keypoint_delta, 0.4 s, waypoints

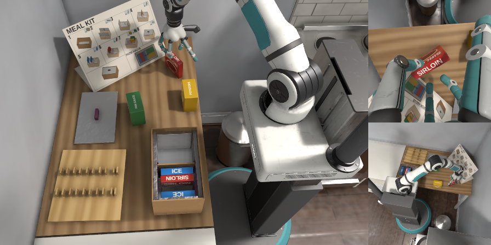R -15 978 1052, 0 100 0, -80 0 -59, 51, tips 0 -34 147, 113 -36 129, 20 27 147, -20 27 147, -113 -37 129. Base. Camera 1112, 3 83 56, 100 -3 0

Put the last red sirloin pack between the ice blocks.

R499521500493501492509501506t500505500i500500500m497496500r503496500l500500500 B500500500
